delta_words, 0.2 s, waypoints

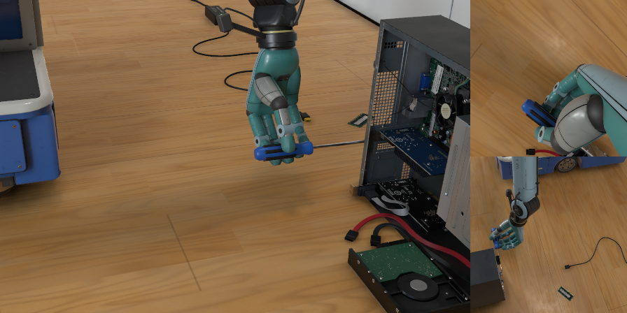R 88 481 923, 30 58 -76, -26 81 52, 19, tips 18 38 148, 25 75 150, 4 74 149, -15 71 144, -33 71 130. Camera 573, 1 47 88, 100 -3 0

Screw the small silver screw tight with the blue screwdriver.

R right 1 up 1 near 1 tipaway 4 cw 1 tipleft 1 close 16t499514496i500492498m500494498r501499500l500501500
